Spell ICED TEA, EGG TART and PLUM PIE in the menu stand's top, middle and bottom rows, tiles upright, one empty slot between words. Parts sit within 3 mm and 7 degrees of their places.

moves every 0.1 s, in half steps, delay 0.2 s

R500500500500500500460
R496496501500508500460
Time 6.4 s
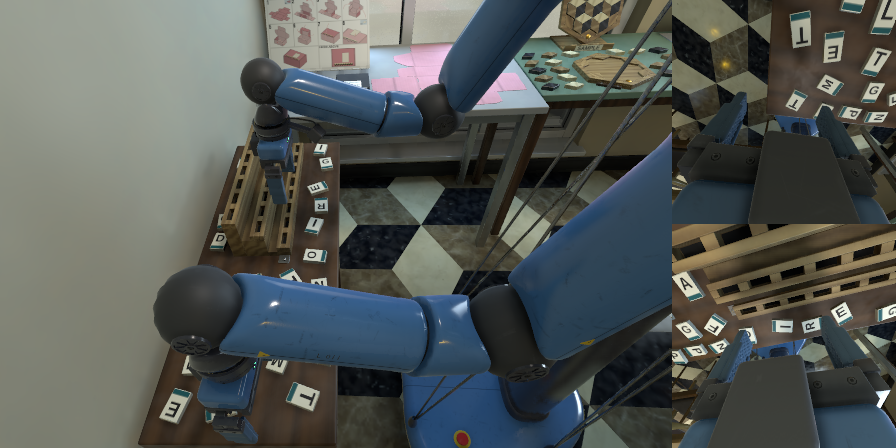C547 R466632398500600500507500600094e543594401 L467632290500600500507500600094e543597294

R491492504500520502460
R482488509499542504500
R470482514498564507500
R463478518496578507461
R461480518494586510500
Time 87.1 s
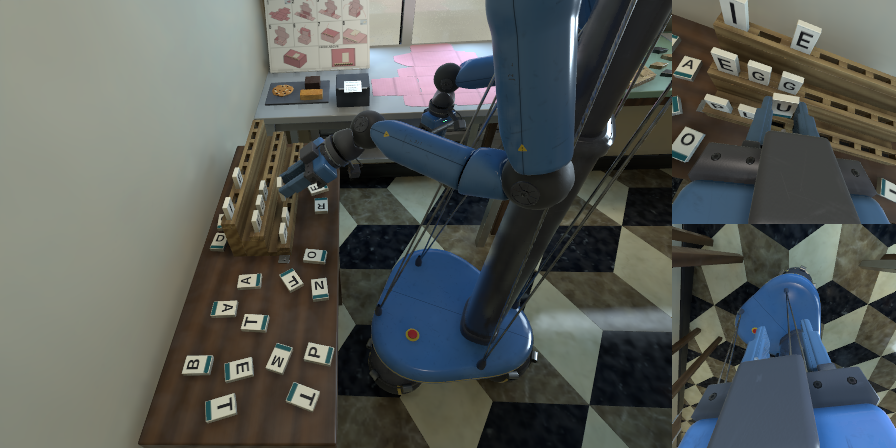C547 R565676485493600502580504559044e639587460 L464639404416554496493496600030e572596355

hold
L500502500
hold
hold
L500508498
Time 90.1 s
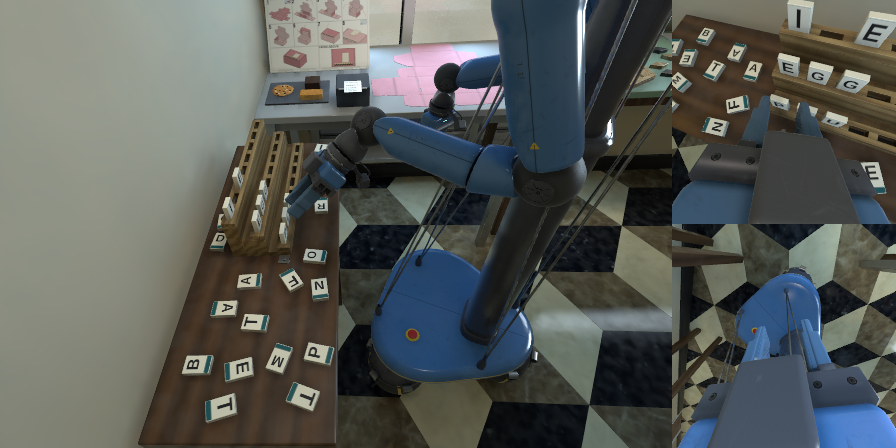C547 R565676485493600502580504559044e639587460 L470638382433565465476526594041e575595356

L479542427506492422500
L463544427519500430500
L449538421527504441500
L444526413534508454500
L449516407537510464500
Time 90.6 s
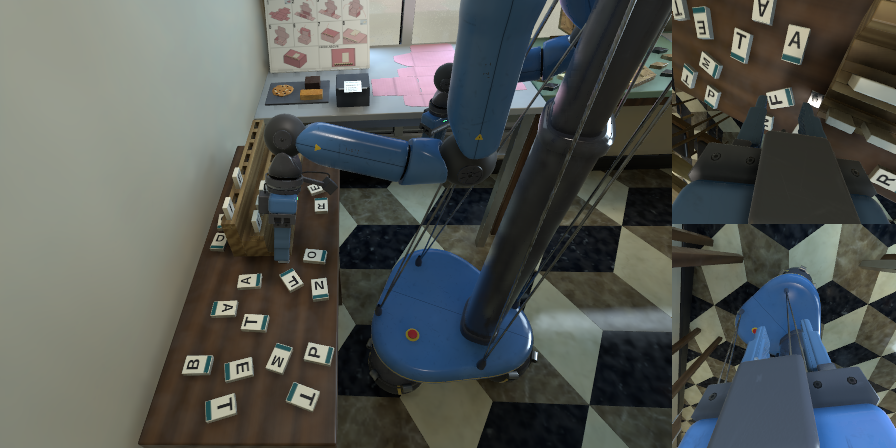C547 R565676485493600502580504559044e639587460 L464647360492593463492536593043e552603377

L457510406535510476500
L465508409532508484500
L478512431523506491500
L491516459513504496500
L496512481506500499500
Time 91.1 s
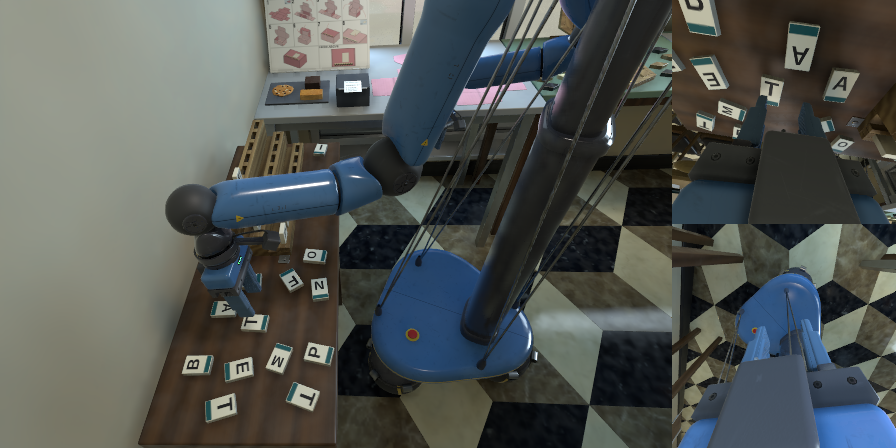C547 R565676485493600502580504559044e639587460 L452652336516599495507504600043e519599369

hold
L500498500498500502500
hold
hold
L500510500
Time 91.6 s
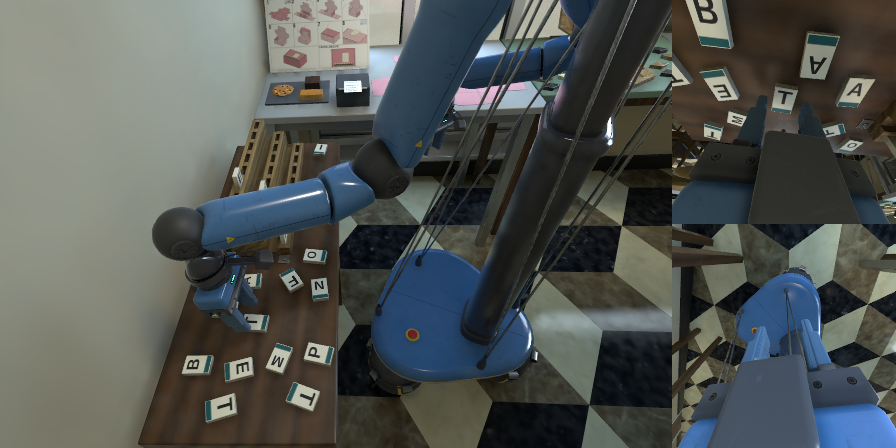C547 R565677485493600502580504559044e639587460 L452654332517598499508500600043e515596365

L500524500
L502530502
L502526502
L502518500
L500510500500500500472
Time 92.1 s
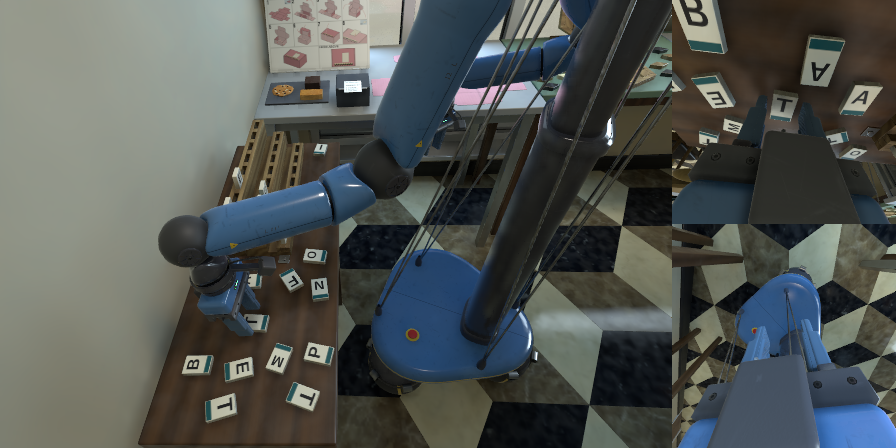C547 R565676485493600502580504559044e639587460 L452659332517598499508500600043e515597365

hold
hold
hold
hold
hold
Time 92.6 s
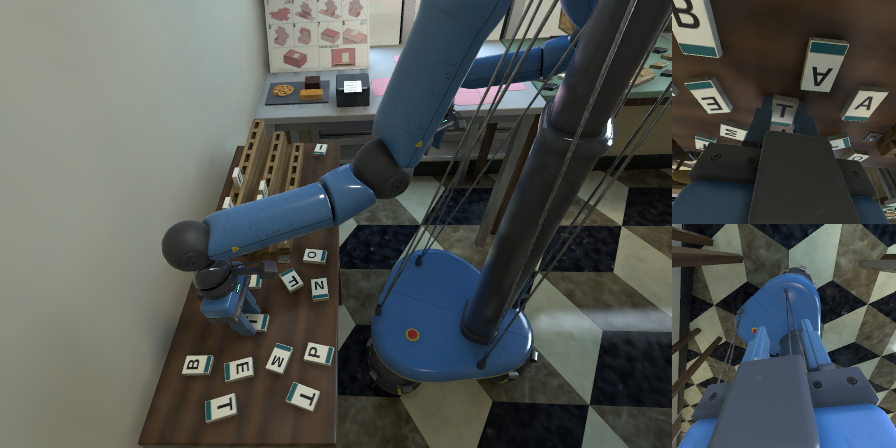C547 R565676485493600502580504559044e639587460 L452661332517598499508500600031e515597365

hold
L500484498
L498466500
L491436509496502503500
L483408522489502507500
L478404548482500512500
L477412572475500519500
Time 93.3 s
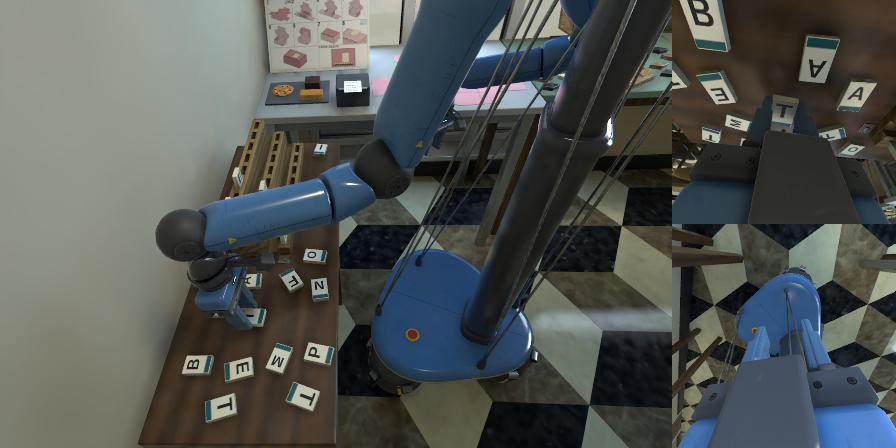C547 R565676485493600502580504559044e639587460 L451656332517599498508501600031e515597365

L479422590473498525500
L482432601474498529500
L483440605477496536500
L483444609483496542500
L480452614488496547500
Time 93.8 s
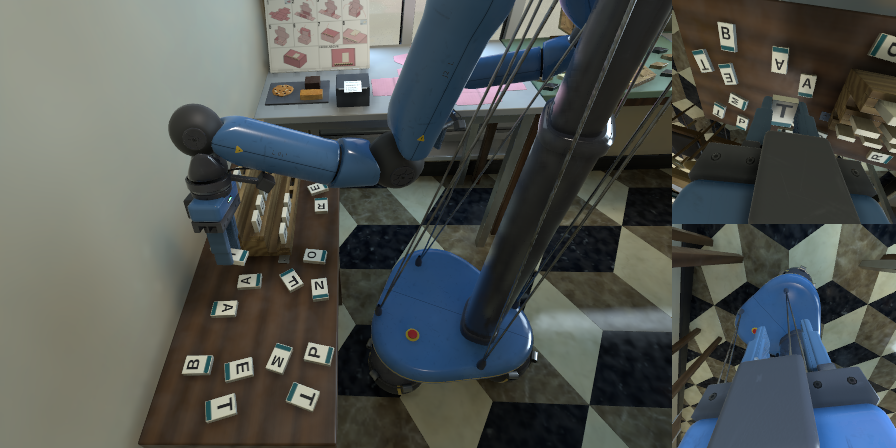C547 R565677485493600502580504559044e639587460 L445630353496597475505525597031e522600376

L475460618494498552500
L471470621500502552500
L468478625506504551500
L472486630510508550500
L478494632514512546500
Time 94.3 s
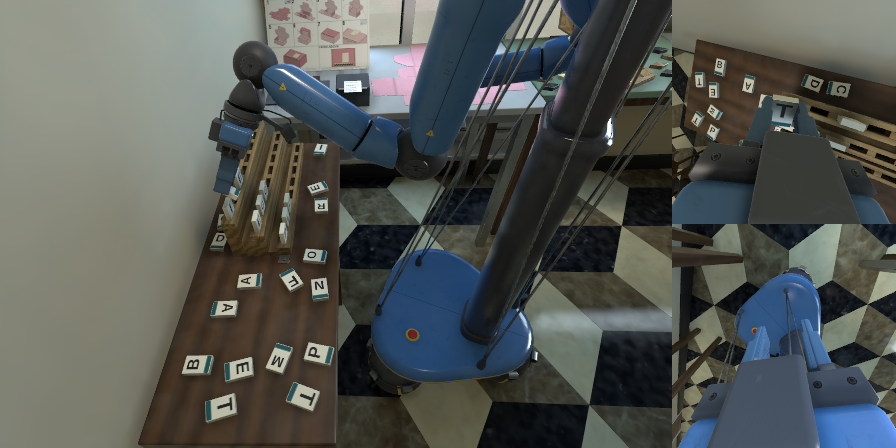C547 R565676485493600502580504559044e639587460 L439617384456583465488534593031e533602382

L486502633519516543500
L494508632521520539500
L504518628524522531500
L513526621523524525500
L515530591518518518500
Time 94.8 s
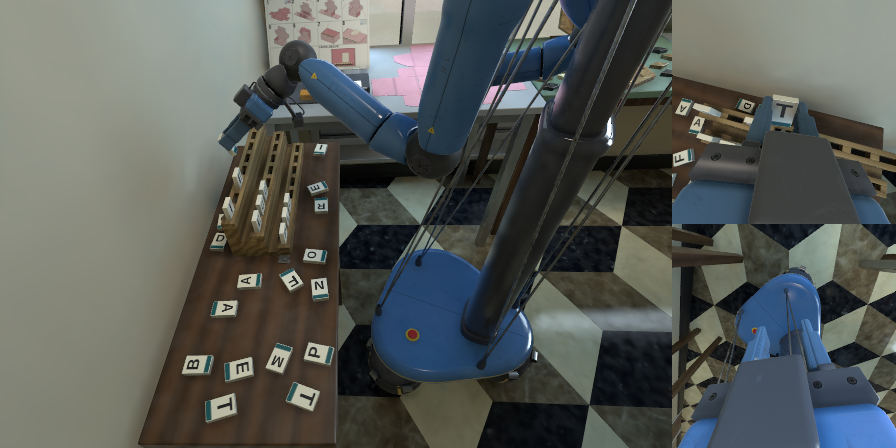C547 R565676485493600502580504559044e639587460 L434616420422560482488515598031e539603383

L512530552511512509500
L505520523
L501508506
L500502502
hold
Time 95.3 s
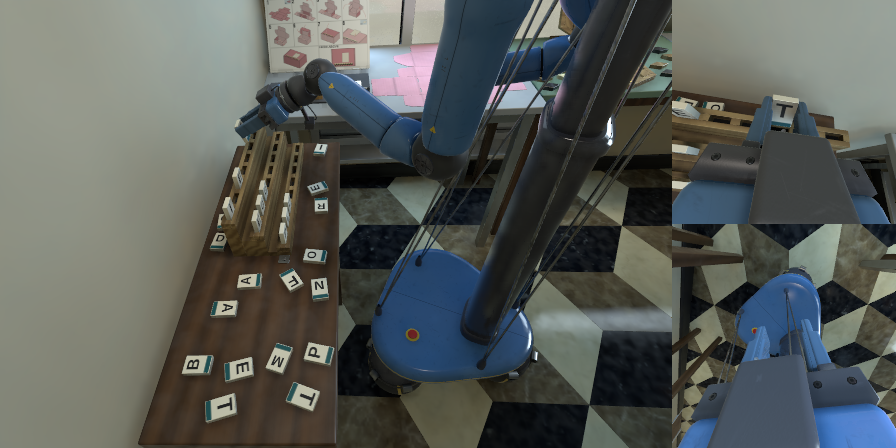C547 R565677485493600502580504559044e639587460 L436622440413550500500500600031e542603382

L500500500500500502500
L504502500501500512500
L508506499501500524500
L510508499500500532500
L510510499500500534500
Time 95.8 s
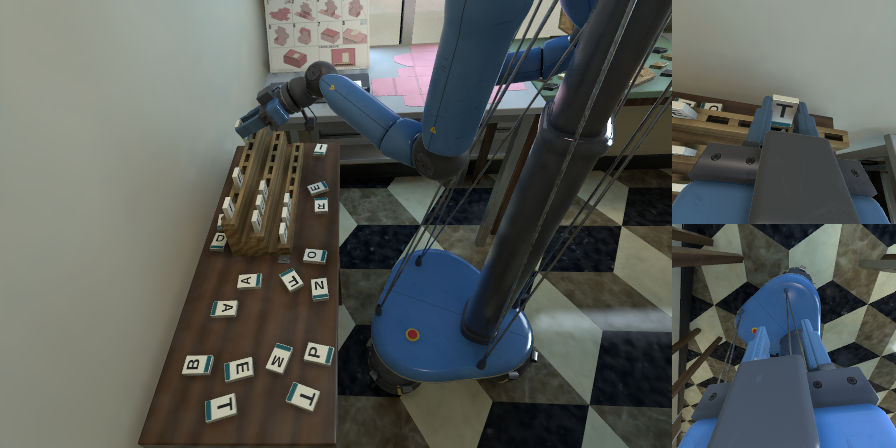C547 R565676485493600502580504559044e639587460 L436623440413548500501500600031e542603381

L510512501500502530500
L508516501501502526500
L504516502500500516500
L502514500
L500514500500500500500
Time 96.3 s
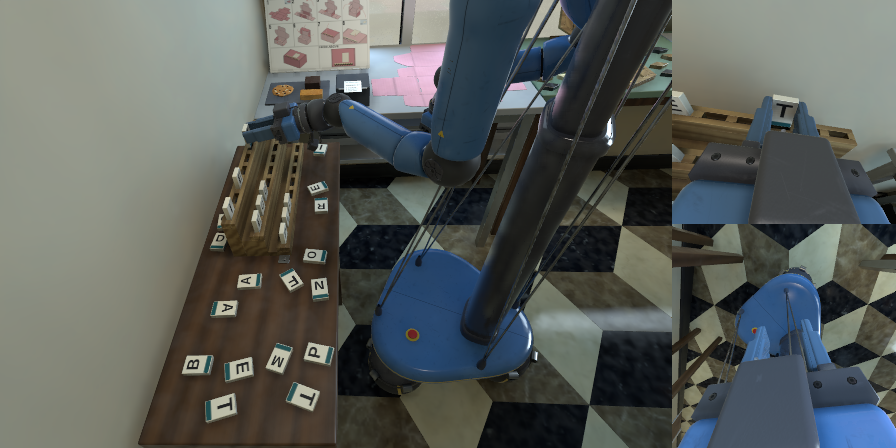C547 R565676485493600502580504559044e639587460 L439626440402520501501500600031e546603378

L500516500
L500514498
L500510500
hold
hold
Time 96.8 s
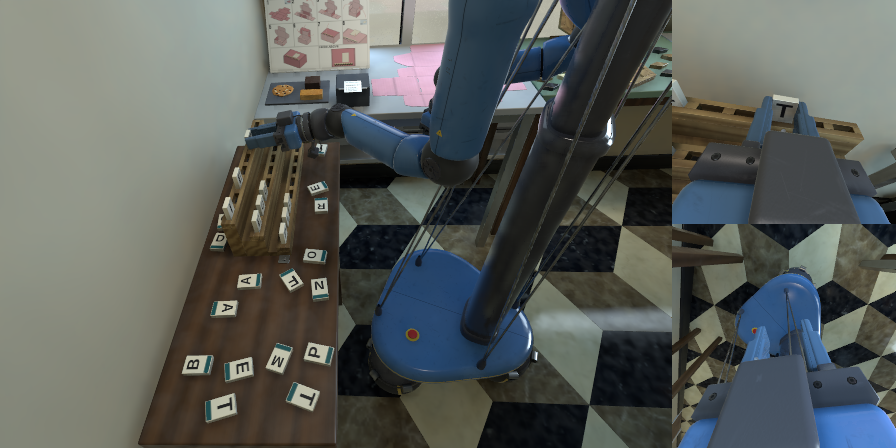C547 R565676485493600502580504559044e639587460 L439630440402517501501500600031e545603378

L500500498500500500510
L500500498500500500506
hold
L500500500
hold
